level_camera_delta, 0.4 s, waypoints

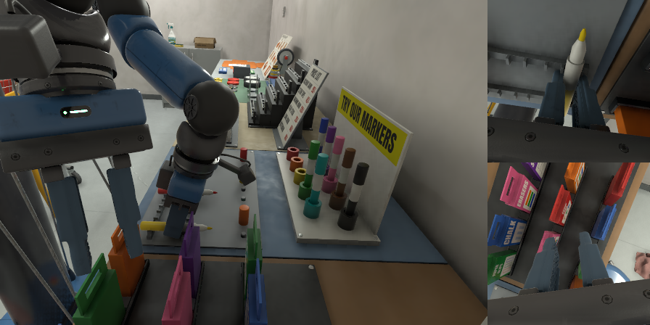R -103 172 167, 22 90 -38, -86 0 -51, 27. L -104 326 372, -30 96 0, 0 0 -100, 15. Base. Camera 346, 2 47 88, 100 -5 0

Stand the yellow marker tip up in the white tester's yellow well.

R500500500 L540451525503496461485 B500500500
